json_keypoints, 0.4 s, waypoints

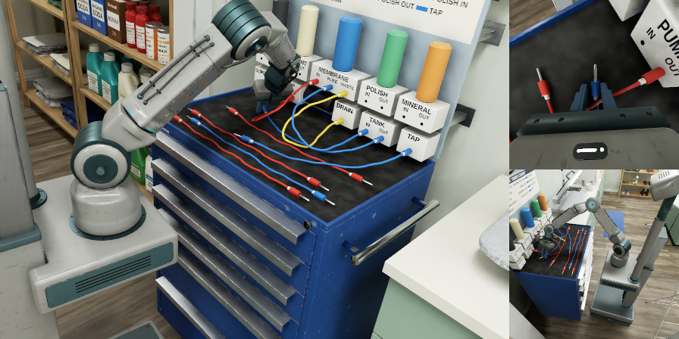R 636 192 15, 15 48 -86, 95 -30 0, 25. Base. Camera -207 -839 588, 54 67 -51, 81 -58 8
{"arm": {"points": [617.3, 134.5, 118.9, 614.5, 199.1, 15.4, 657.0, 185.9, 15.5]}, "base": [0.0, 0.0, 0.000]}

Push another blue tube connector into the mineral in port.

{"arm": {"points": [618.1, 135.3, 118.3, 626.3, 195.6, 14.4, 645.4, 189.6, 14.4]}}
